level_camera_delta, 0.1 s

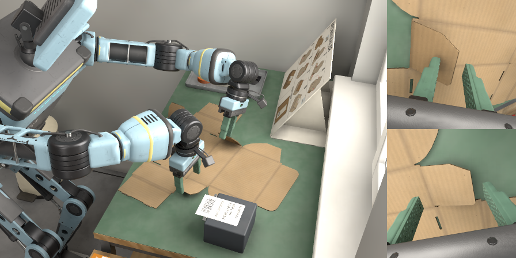R 3 1002 1033, 5 100 6, -53 8 -84, 80. L 121 987 1226, -23 91 -35, -50 -42 -76, 31. Base. Camera 1046, 1 62 78, 100 -2 0

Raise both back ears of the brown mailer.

R499501500500500500500 L492521488500500500500 B500500500
